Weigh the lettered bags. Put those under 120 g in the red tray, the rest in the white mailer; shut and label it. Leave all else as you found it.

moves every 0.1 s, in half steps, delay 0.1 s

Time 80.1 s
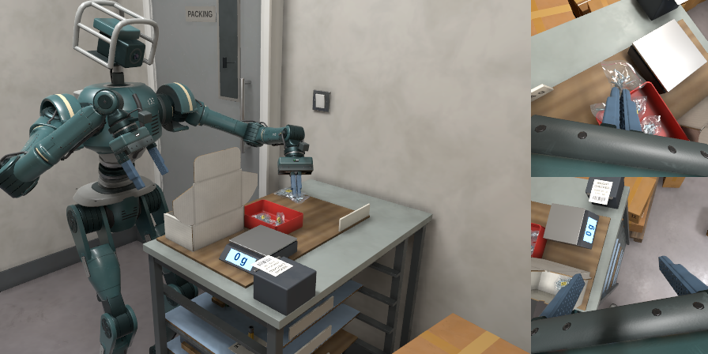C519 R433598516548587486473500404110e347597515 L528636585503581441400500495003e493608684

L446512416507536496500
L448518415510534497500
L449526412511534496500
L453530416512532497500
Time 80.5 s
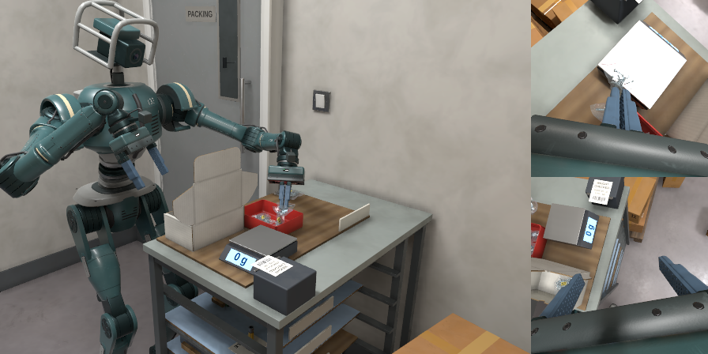C519 R433598516548587486473500404110e348597516 L517639566490584447402502521003e493609665

L458534425511528498500
L466536439509522499500
L478536458506514499500
L487532473503506501540
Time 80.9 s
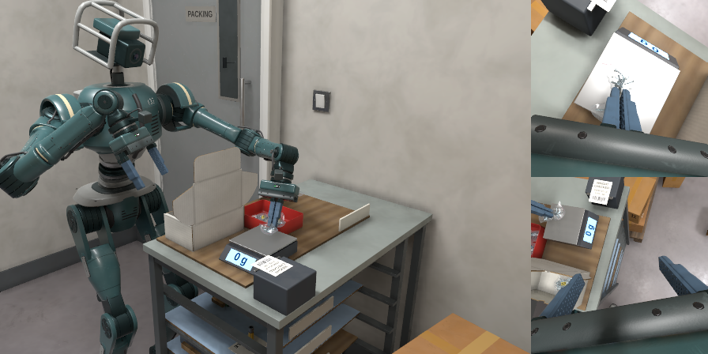C519 R433598516548587486473500404110e348597515 L509647551481588457408500540003e489606645

L493520488500500500540
L498506497500498500540
L500498500500500500540
L501498502500500500540
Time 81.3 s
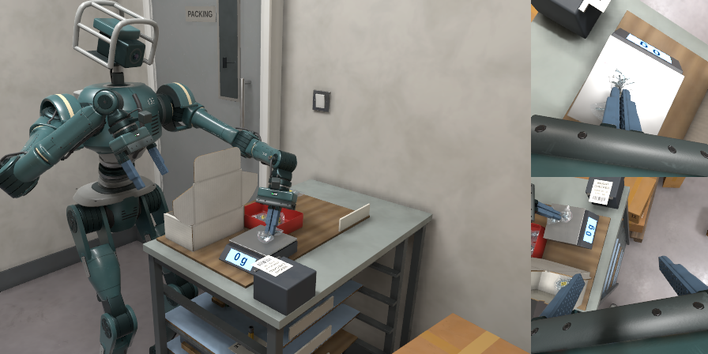C519 R433598516548586486473500404110e347597515 L507650549481589458409500541003e486606640

L500500500500500500540
L500500500500500500540
L500500500500500500540
L500500500500500500532
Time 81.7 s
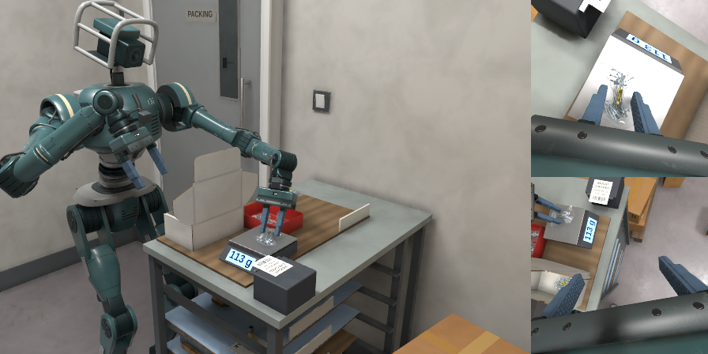C519 R433598516548586486473500404110e347597516 L507650549481588458409500541040e486606640

hold
hold
hold
hold
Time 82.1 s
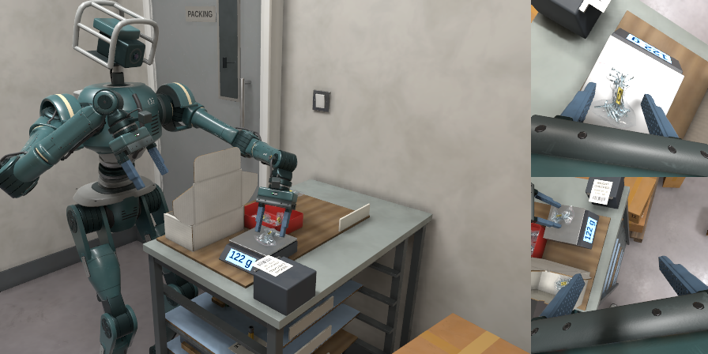C519 R433598516548586486473500404110e347597515 L507650549481588458409500541068e486606640

hold
L500506500
L500512500500500500460
L500512500500500500460
L500504500500500500460
